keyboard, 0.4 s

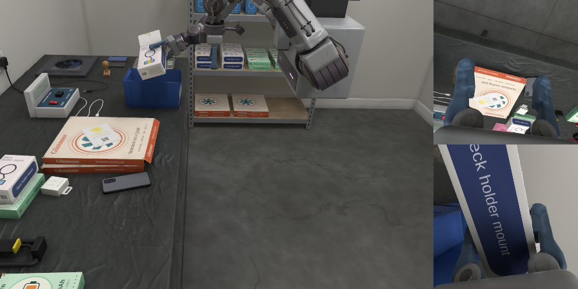R -224 484 1422, -86 39 -34, -32 -92 -23, 59. L 4 400 1134, 0 100 0, 6 0 -100, 72. Base. Camera 726, 2 53 84, 100 -4 0

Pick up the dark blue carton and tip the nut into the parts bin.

R> a3 f2 w13 k16 l2 x2
